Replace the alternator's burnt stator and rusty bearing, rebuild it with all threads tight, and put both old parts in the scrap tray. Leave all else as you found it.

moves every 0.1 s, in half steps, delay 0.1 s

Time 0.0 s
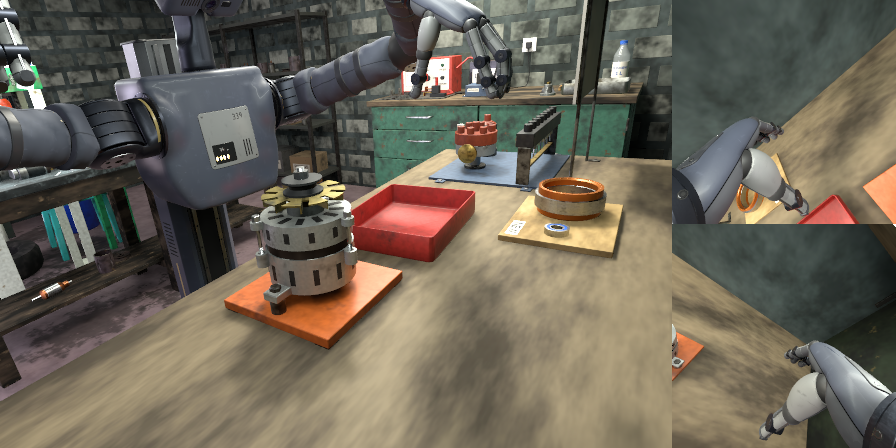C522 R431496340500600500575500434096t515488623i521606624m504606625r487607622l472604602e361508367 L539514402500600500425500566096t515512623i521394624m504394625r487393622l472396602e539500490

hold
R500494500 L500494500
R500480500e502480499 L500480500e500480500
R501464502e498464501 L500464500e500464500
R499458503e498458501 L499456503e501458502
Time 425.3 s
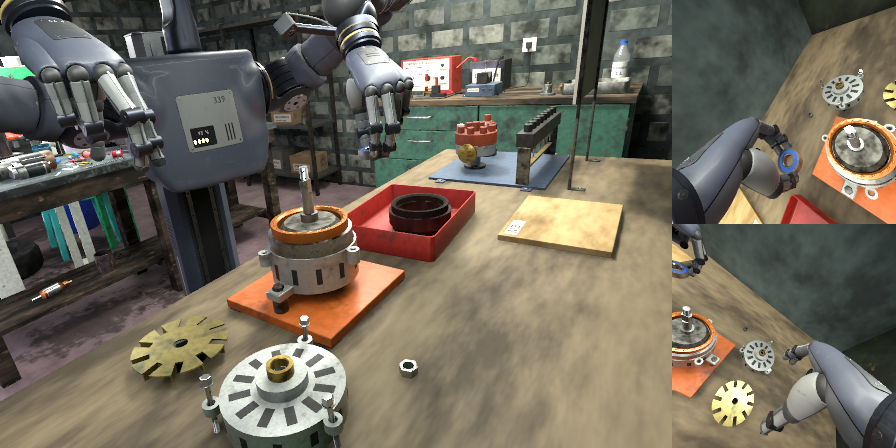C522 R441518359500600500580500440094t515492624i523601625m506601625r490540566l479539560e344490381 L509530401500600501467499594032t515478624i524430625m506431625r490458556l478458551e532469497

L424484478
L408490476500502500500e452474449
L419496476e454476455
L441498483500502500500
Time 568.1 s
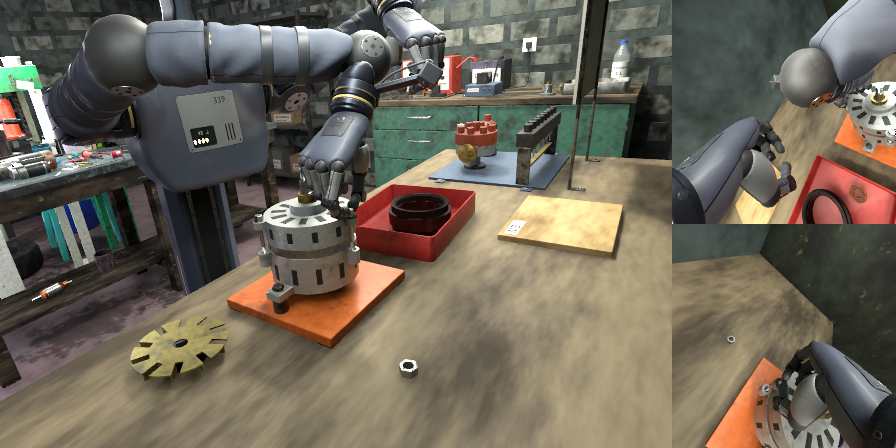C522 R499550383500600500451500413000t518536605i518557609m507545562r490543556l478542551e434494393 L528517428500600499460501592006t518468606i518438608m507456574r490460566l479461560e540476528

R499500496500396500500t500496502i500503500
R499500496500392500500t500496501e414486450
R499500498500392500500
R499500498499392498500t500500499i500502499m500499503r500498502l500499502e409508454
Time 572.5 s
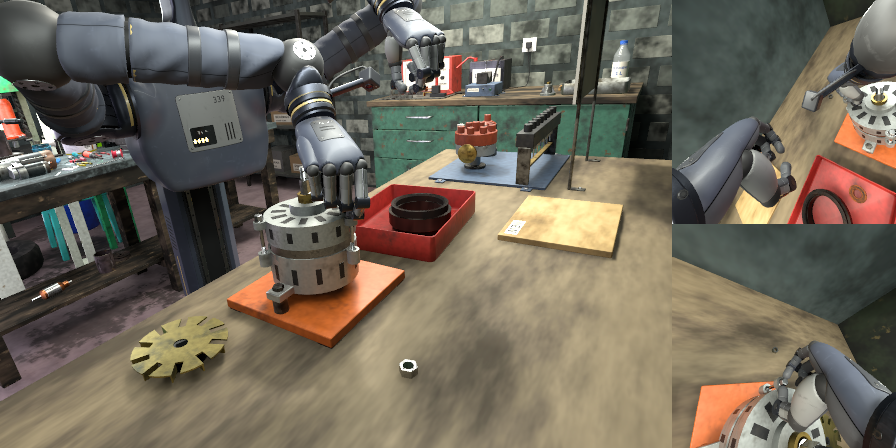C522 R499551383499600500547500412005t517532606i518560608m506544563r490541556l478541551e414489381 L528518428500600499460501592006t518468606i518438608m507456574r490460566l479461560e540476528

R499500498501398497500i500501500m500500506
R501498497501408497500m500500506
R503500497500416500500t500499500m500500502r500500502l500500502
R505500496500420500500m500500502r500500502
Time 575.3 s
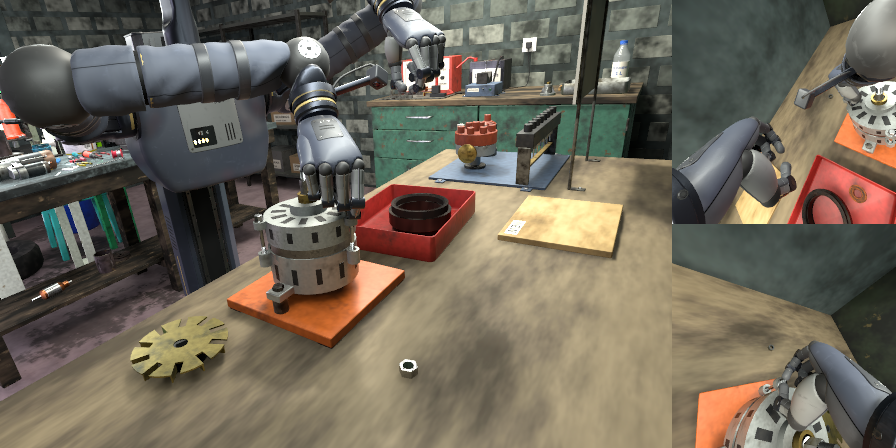C522 R499550383500600501517500401000t518536605i518557609m507544564r491541557l479541552e416501379 L528518428501600499460501592006t518468606i518438608m507456574r490460566l479461560e540476528

R499502504501610502500e583450570
R499502504498596501500m500501499r500502499l500501500e571460566
R501500502498554501500
hold
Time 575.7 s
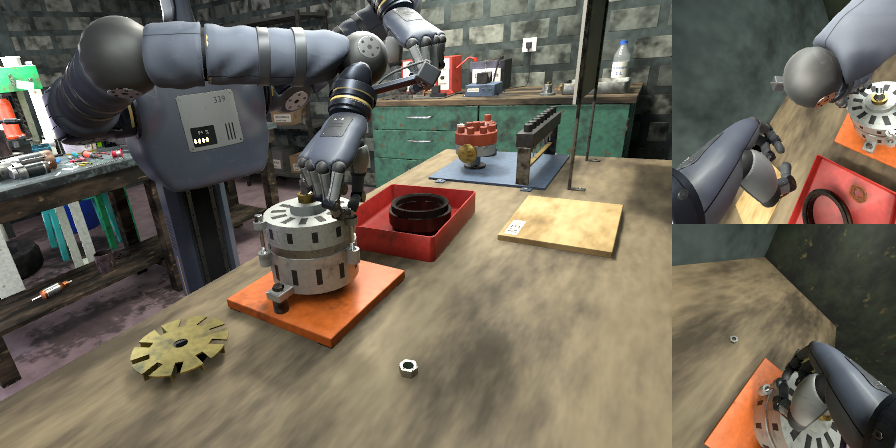C522 R499550383500600500446500416000t518536605i518557609m506545563r490542556l478542551e433494392 L528517428500600499460501592006t518468606i518438608m507456574r490460566l479461560e540476528

hold
hold
Rt500506497i502492495
R500500500500492500500t500501499i500498499
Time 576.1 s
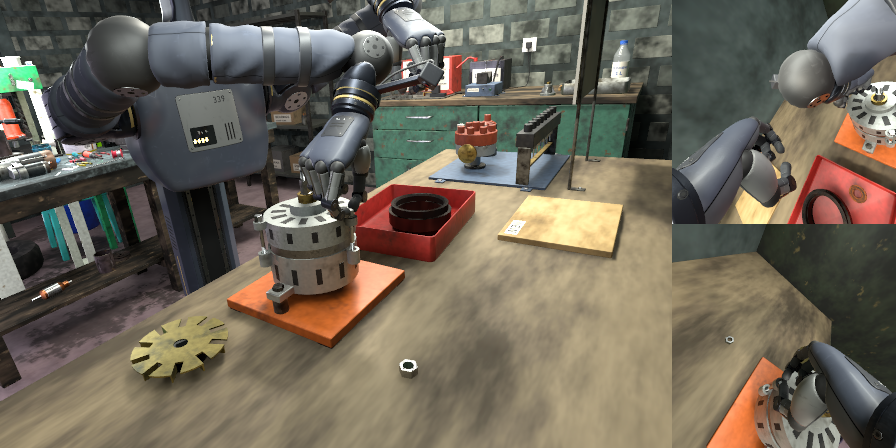C522 R499550383500600500444500417000t518536605i518557609m506545562r490543556l478542551e434494393 L528518428500600499460501592006t518468606i518438608m507456574r490460566l479461560e540476528

R500500500500454500500t500499500i500501500
R499502498500414500500t500497501i499503500e441476460
R499500496500396500500t500495502i500503500
R499500496500392500500e413488448
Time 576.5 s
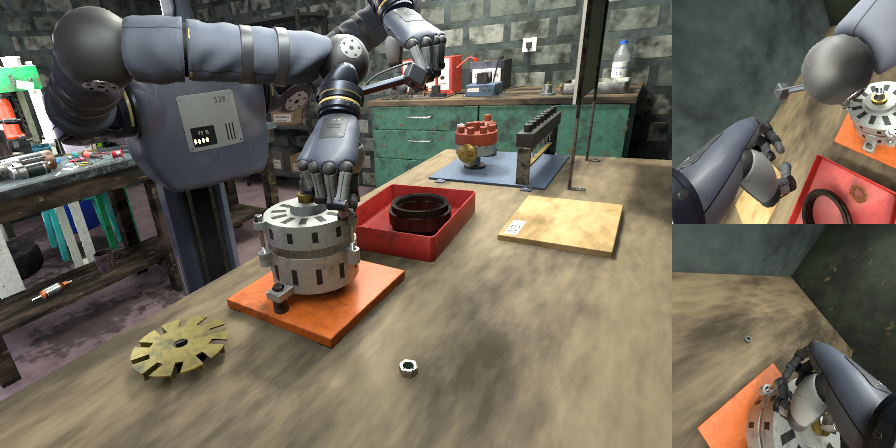C522 R499551383500600500485500401003t518534606i518559609m506545562r490543556l478542551e428491389 L528518428500600499460501592006t518468606i518438608m507456574r490460566l479461560e540476528

R499498498500392500500t500499500i500502500m500500501
R499500498500392500500t500501499i500502499m500499505r500500503l500500503e412508455
R501500497502392499500m500498507r500499504l501498505
R501500497502394499500t499500500m500498508r500498507l500499503e425524468
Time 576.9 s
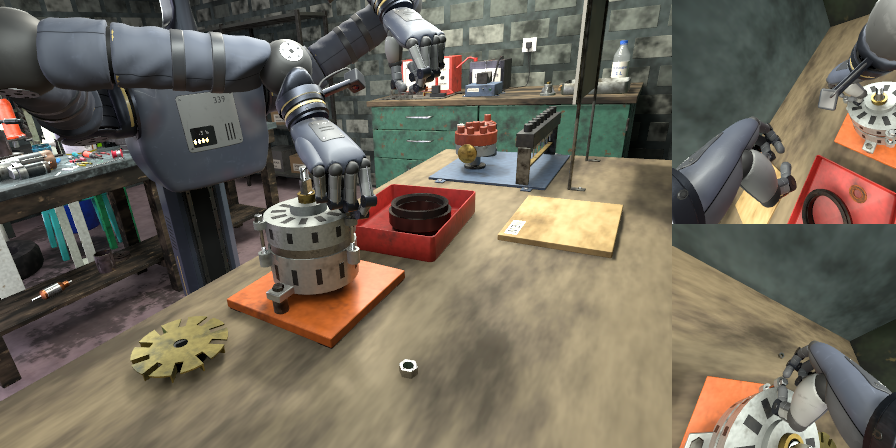C522 R499551383499600500562500422006t518533606i518562608m506545566r490543558l478542553e409491378 L528517428500600499460501592006t518468606i518438608m507456574r490460566l479461560e540476528

R501500497501404497500m500500506r500499504l501498504e446518479
R501500497501414497500m500500504r500500503l500499504
R503500497500420500500i500499500r500500502l501499503
R503500497500422500500l500500502
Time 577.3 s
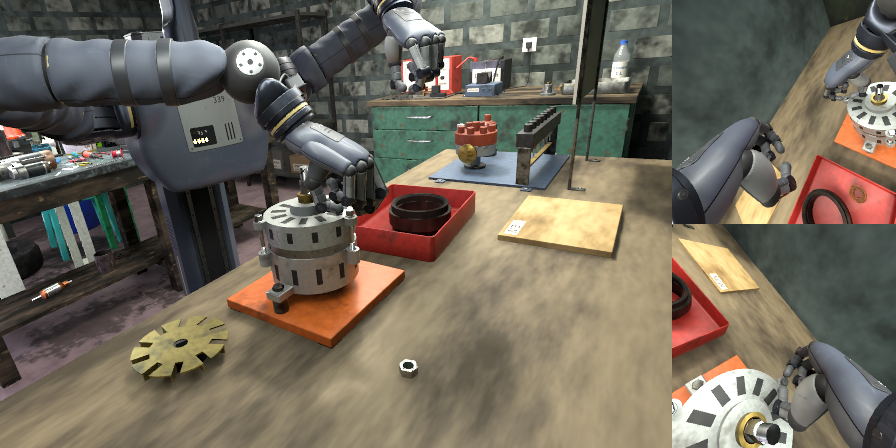C522 R499551383500600500598500481005t517532606i518562608m506543573r490542563l478539558e397496373 L528517428500600499460501592006t518468606i518438608m507456574r490460566l479461560e540476528

R504500499500420500500m500500501r500499501
R502500499499414498500r500499501e533582499
R502500499500406500500r500499501e554586508
R499504498500400500500
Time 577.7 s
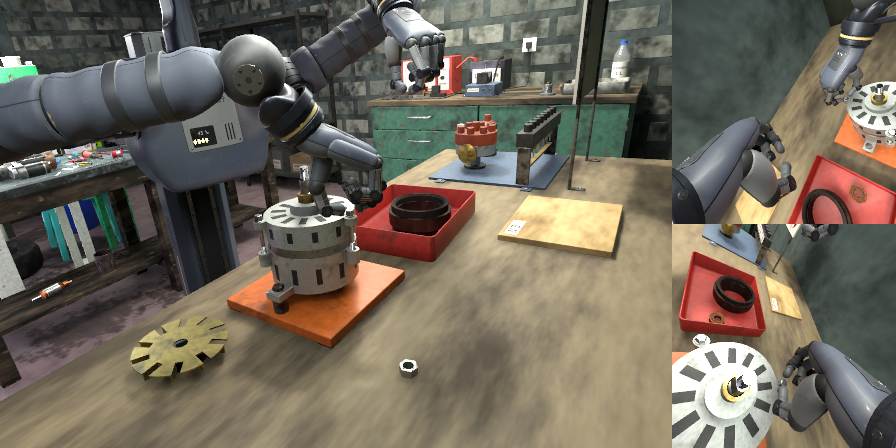C522 R500550382500600500591500542005t517532606i518561608m507543574r490540565l478539559e400509372 L528518428500600499460501592006t518468606i518438608m507456574r490460566l479461560e540476528

R503500501500396500500r500500501
R501500504500414500500t500504500i500495500
R501500504498454501500
R500498500498508501500t500504500i500495500
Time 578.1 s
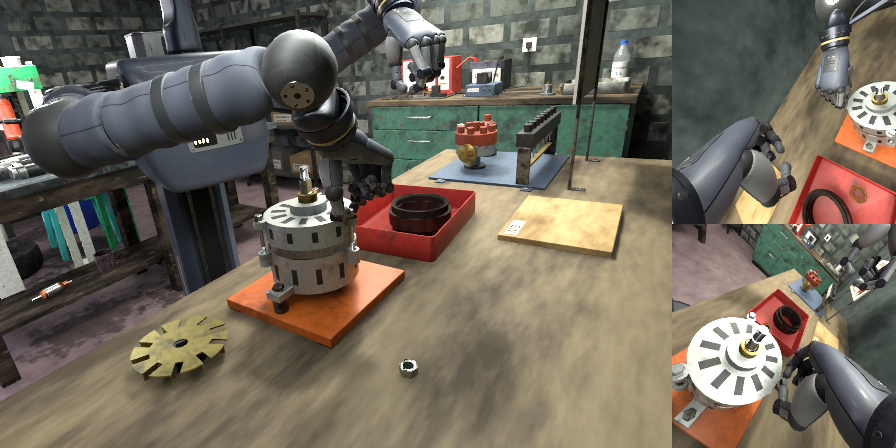C522 R500551383500600501545499589002t517534606i518559608m507543574r490540566l478539560e417516378 L528518428500600499460501592006t518468606i518438608m507456574r490460566l479461560e540476528

R497498497498562501500t500498500i500495500e436500470
R495500498500594500500t501502498i501497498m500500499r500500499
R495500498499600498500t501506496i501493495m500500497r500500497l501500497e412486468
R497502497499596498500t501511494i502489492
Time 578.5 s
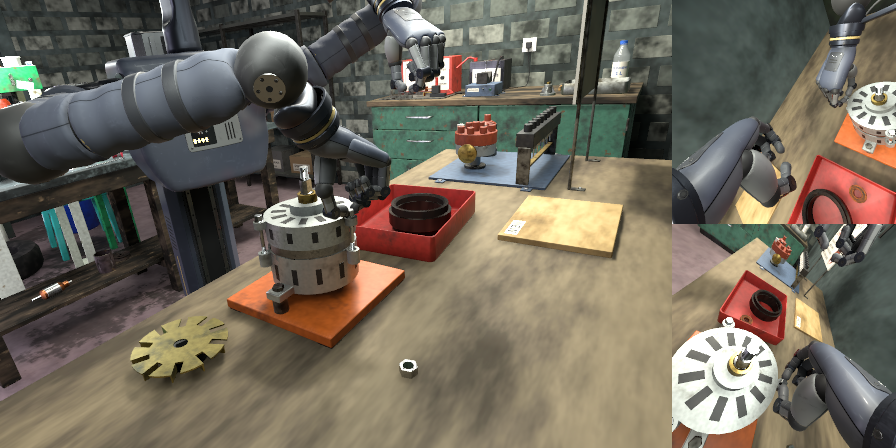C522 R500550383500600500581500558000t517535606i518557609m507543574r490540566l478539559e408515374 L528517428501600499460501592006t518468606i518438608m507456574r490460566l479461560e540476528

R497500497500590500500t501509496m500500497r500500497
R497500499500586500500t501510496i503487493m500500497r500500497l501500498e471456496
R496500499499586498500m500500497r500500497l501500498e489466500
R496500499499588498500m500500497r500500497l500500498
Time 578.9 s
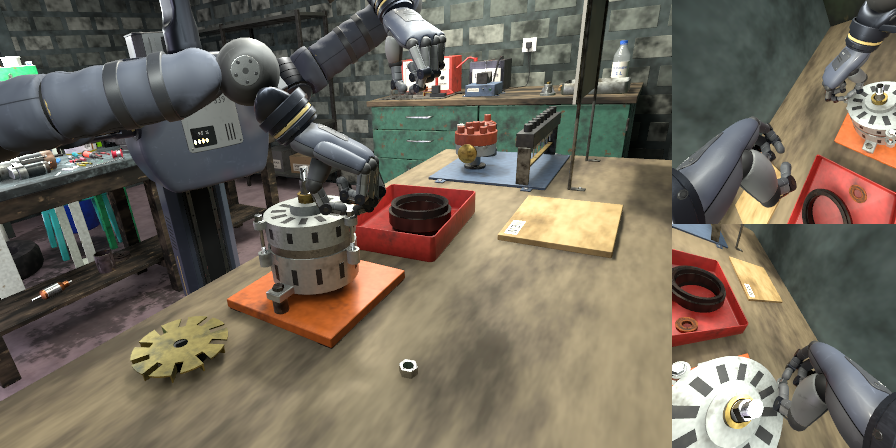C522 R500551382500600500600500495000t518536605i518557609m507543569r490540561l479539556e397508371 L528518428500600499460501592006t518468606i518438608m507456574r490460566l479461560e540476528

R496502501502592499500i503487492m500500497r500500497l500500498
R497502503500598500500
R497502503500606500500m500500497r500501498l500501498e568474524
R499502503501608502500
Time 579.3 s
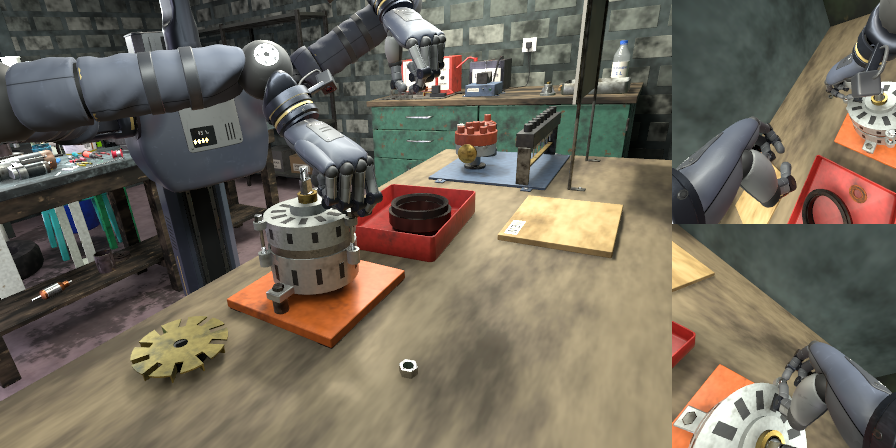C522 R499550382501600500572500431000t518537605i518557609m507543566r491540559l479540553e402503373 L528517428501600500460501592006t518468606i518438608m507456574r490460566l479461560e540476528

R499502503501608502500
R499502504501610502500m500501498r499501499l500501499e592494548
R499502504501610502500e589472559
R501502504501610502500e585452571
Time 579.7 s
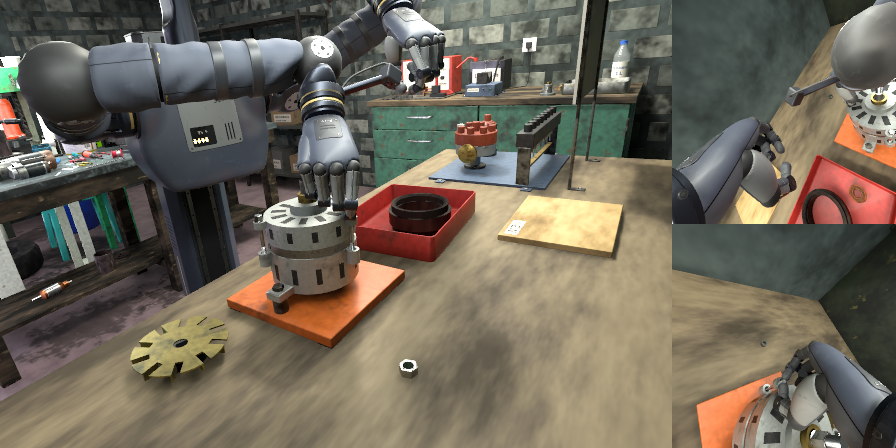C522 R499551383501600501498501400000t518536605i518557609m507544563r490541557l478541552e420500381 L528518428501600500460501592006t518468606i518438608m507456574r490460566l479461560e540476528

R501502504499598503500m500501500r500501499l500501499e575472566
R501500502499558503500
R500502500500520500500 L499500498
R500502500502504499500
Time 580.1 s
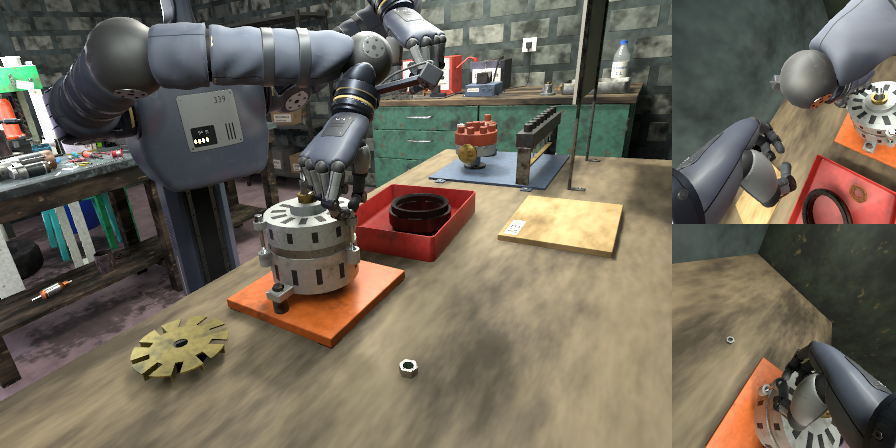C522 R499550383500600499445499417000t518536606i518557609m507545563r490542556l478542551e434495393 L528518428500600499460501592006t518468606i518438608m507456574r490460566l479461560e540476528

hold
hold
hold
Rt500509496r500501500
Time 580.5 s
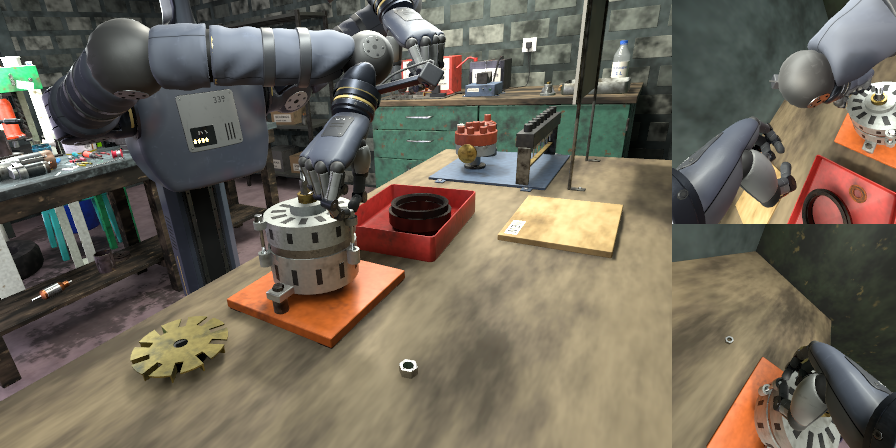C522 R499550383500600500444500417000t518536606i518557609m507545563r490542556l478542551e434495393 L528517428500600499460501592006t518468606i518438608m507456574r490460566l479461560e540476528

R500502500500498500500t500504498i501494497
R500502500500490500500t500499500i500501500r500499500e496488499
R502502499500454500500t500498500i500502500r500499500e470464487
R499500498500416500500t500497501i500503500
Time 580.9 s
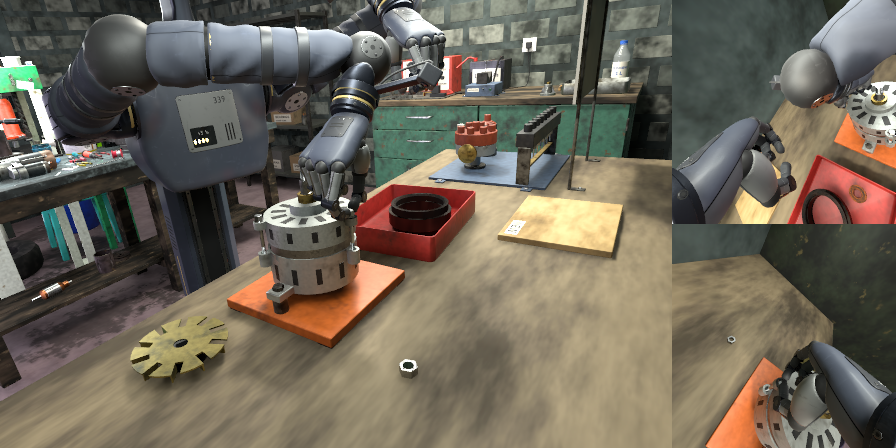C522 R499551383500600500451500413001t518536605i518558609m507545563r490542556l478542551e434494393 L528518428500600499460501592006t518468606i518438608m507456574r490460566l479461560e540476528

R497500499500396500500t500496502i499503500
R499500496500392500500t500499500
R499500496500392500500i500501500
R501498497500392500500i500502499m500499504r500500503l500498503e411510453
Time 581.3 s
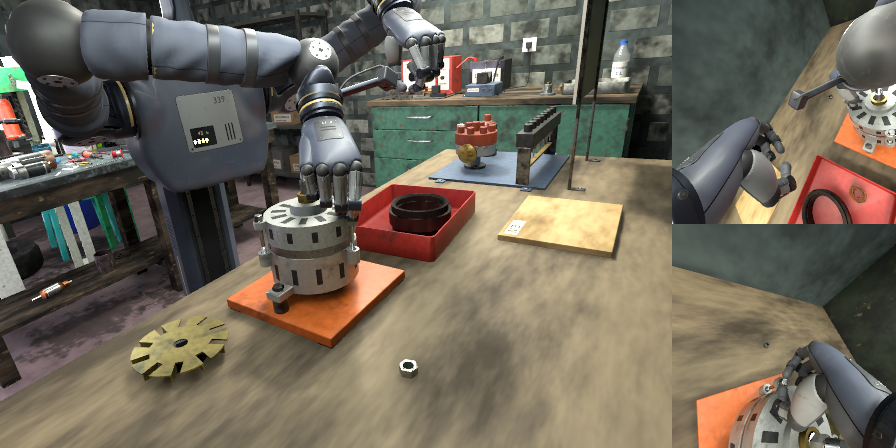C522 R499551383500600500526500403005t518533606i518561609m507545563r490542556l478542551e419489384 L528517428500600499460501592006t518468606i518438608m507456574r490460566l479461560e540476528

R502498499502394499500i500501499m500498507r500499503l500499503
R501498497502398499500t500499500m500498508r500499507l501498506
R501500497499406498500m500500506l500500503e444532475
R501500497499416498500m499500504l500500503
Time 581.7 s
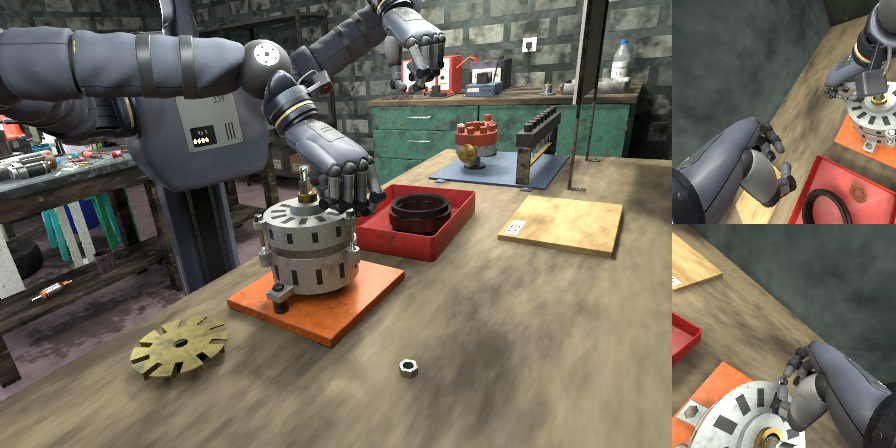C522 R499551382499600500587500450005t518533606i518562608m507543571r490541562l478540556e402493375 L528517428500600499460501592006t518468606i518438608m507456574r490460566l479461560e540476528

R503498497502420499500r500500502l500500502
R503500497502420499500m500500502r500500502
R504500499499420498500
R502500499500416500500t499500501r500500501l501500501e532580499
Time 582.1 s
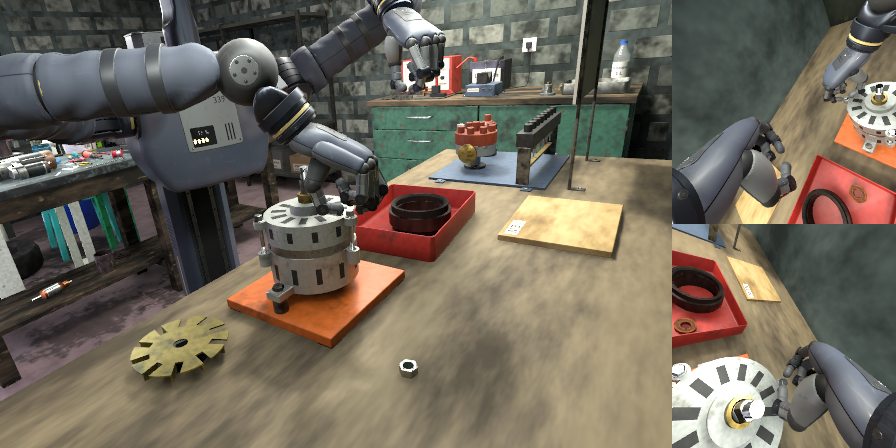C522 R500551382500600500600500509005t518533606i518562608m506543574r490541565l478540558e396501372 L528517428500600499460501592006t518468606i518438608m507456574r490460566l479461560e540476528

R502502499500408500500e552584509
R500506500500400500500l500499501
R503502501498394501500l500499501
R503498503497408499500
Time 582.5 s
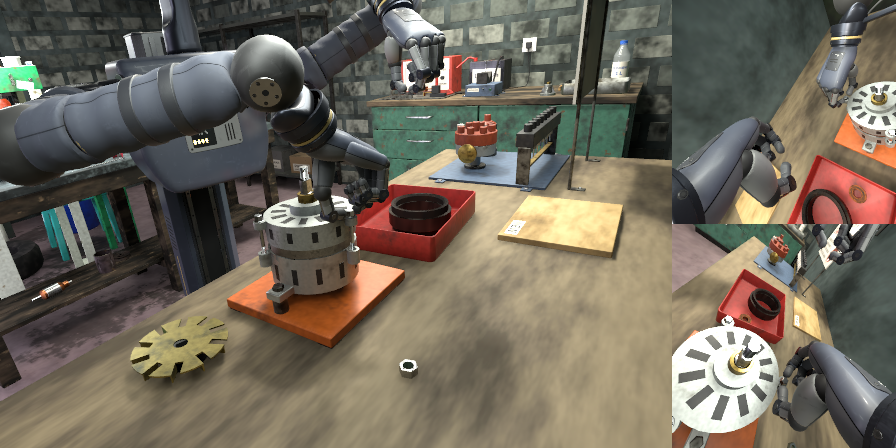C522 R500551382500600501570500571005t517532607i518562608m507543574r490541566l479539559e407516374 L528518427500600500460501592006t518468606i518438608m507456574r490460566l479461560e540476528

R501498504499450498500
hold
R497498499498498501500
R497500499
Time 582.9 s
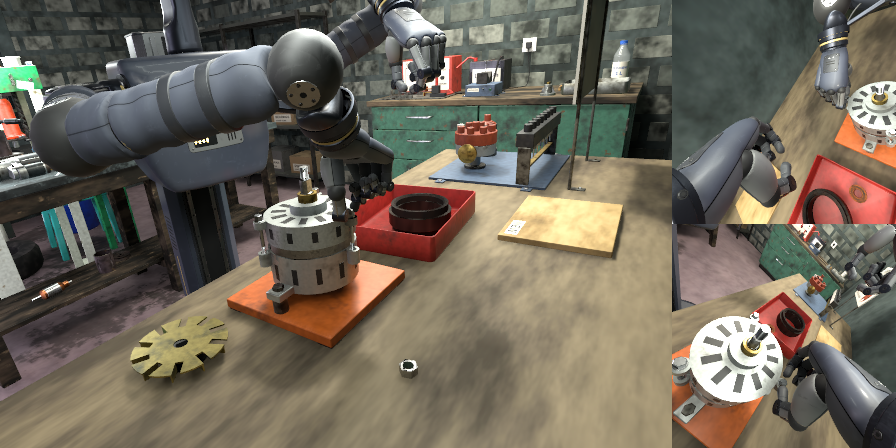C522 R500551383501600501543499590005t517532607i518562608m507543574r490541566l479539560e419516379 L528517428500600499460501592006t518468606i518438608m507456574r490460566l479461560e540476528

hold
Rt500505500i500495500
hold
Ri501495500
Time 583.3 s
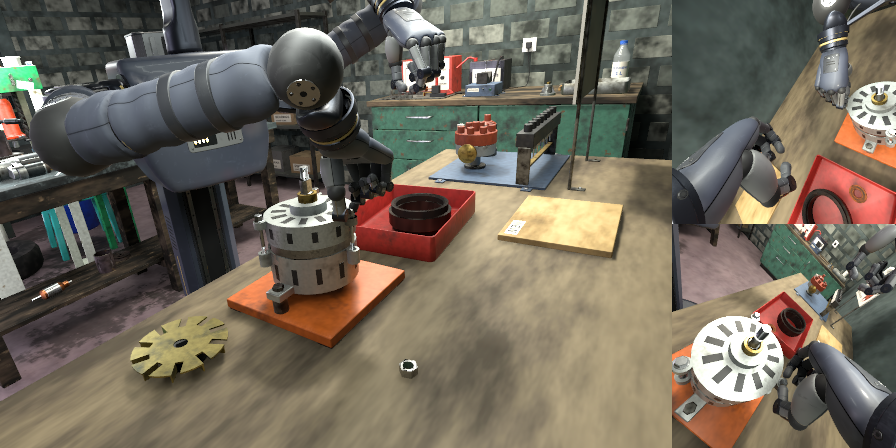C522 R500551383500600500543500590002t517535607i518560608m507543574r490541566l479539560e419515379 L528517428500600499460501592006t518468606i518438608m507456574r490460566l479461560e540476528

Rt500497500
Rt501503497i501494497m500500499l500500499
Rt502511493i502488492m500500497r500500497l501500497
Rt503518488i504483487
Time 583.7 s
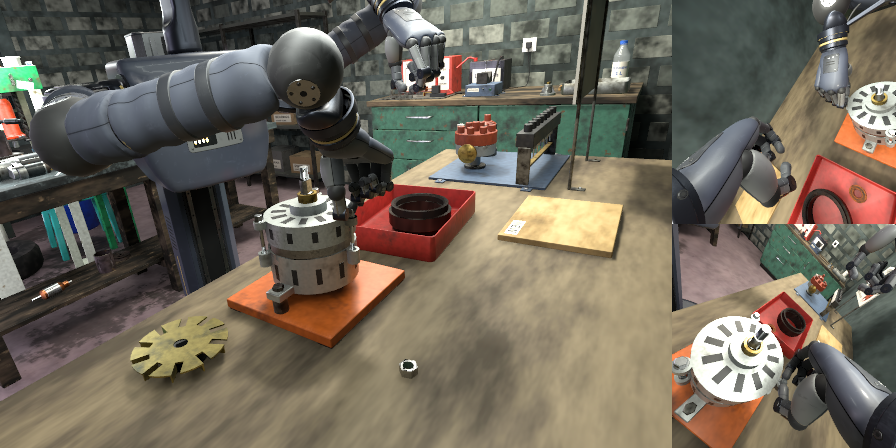C522 R500551383500600500543500590000t517536606i518557608m507543574r490541565l479539559e419515379 L528517428500600499460501592006t518468606i518438608m507456574r490460566l479461560e540476528

Rt502517490m500500497r500500497l501501497
R499500498500512500500t502518489i504481487m500500497r500500497l501500497
R499500498500538500500m500500497l500500498
R499500498500560500500m500500497r500500497l500500498e437500472
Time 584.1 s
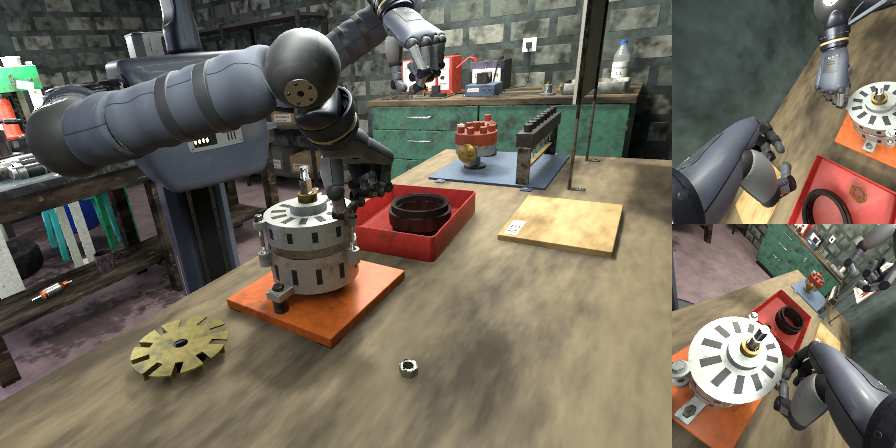C522 R500551383500600500550500587000t518536606i519557608m507543569r490540561l479539555e418516379 L528517428500600499460501592006t518468606i518438608m507456574r490460566l479461560e540476528

R497500497500568500500m500500497l500500498
R497500497502570499500m500500497r500501497l500501498
R497500497502570499500
R497500499500568500500m500500497l500501499
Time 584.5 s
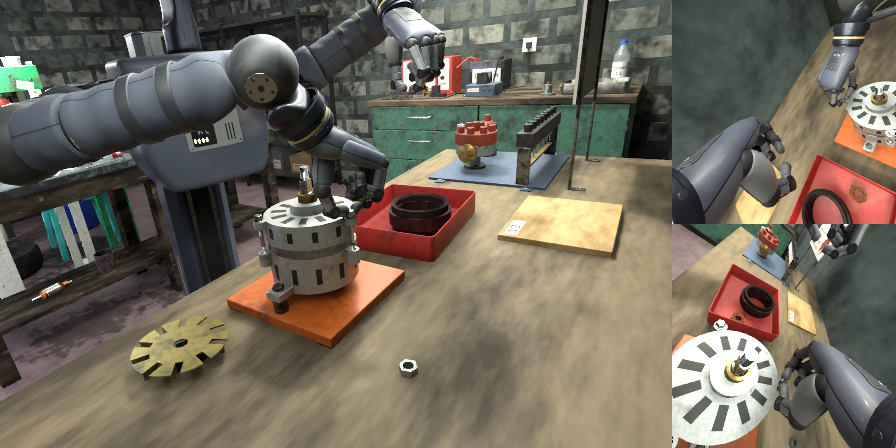C522 R500551382500600500586500551000t517537606i519557608m507543566r491541558l479540553e405515373 L528517428500600499460501592006t518468606i518438608m507456574r490460566l479461560e540476528

R497500499500568500500m500501498r499501498l500501499e465470491
R497500499500570500500
R496500499500570500500
R496500499500570500500
